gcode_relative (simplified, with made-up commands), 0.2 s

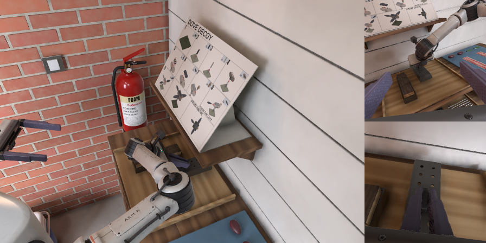R 635 -314 87, 51 -56 -65, -73 -68 1, 12. L 398 88 296, 37 -91 -17, -93 -37 -4, 128. Camera -29 -520 901, 72 24 -64, 33 -94 2

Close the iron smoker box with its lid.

T1 G91 G1 X4.7 Y24.9 Z20.9 A0.0 B0.0 C0.0 S6.0
T2 G91 G1 X-0.1 Y0.1 Z0.0
